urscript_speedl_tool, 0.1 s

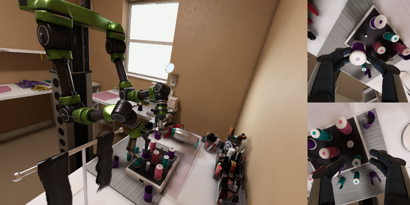R -11 453 554, 21 96 -20, -69 0 -72, 51, tips 0 -35 145, 12 34 147, -12 33 146. L 76 405 705, 0 100 1, 11 1 -99, 29, tips 0 23 145, 12 -23 146, -12 -23 146. Base. Camera 593, 4 32 95, 99 -12 0

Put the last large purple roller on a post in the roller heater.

speedl(in_tool([-0.192, 0.065, -0.036, 0.19, 0.21, -0.55]), a=5) # right
rq_move(151) # right
set_thumb([0.000, 0.000, 0.000]) # right
set_index([0.000, 0.000, 0.000]) # right
set_middle([0.000, 0.000, 0.000]) # right
speedl(in_tool([-0.077, 0.201, -0.019, 0.05, 0.01, 0.00]), a=5) # left
rq_move(225) # left
set_thumb([0.000, 0.000, 0.000]) # left
set_index([0.000, 0.000, 0.000]) # left
set_middle([0.000, 0.000, 0.000]) # left
set_base([0.000, 0.000, 0.00])
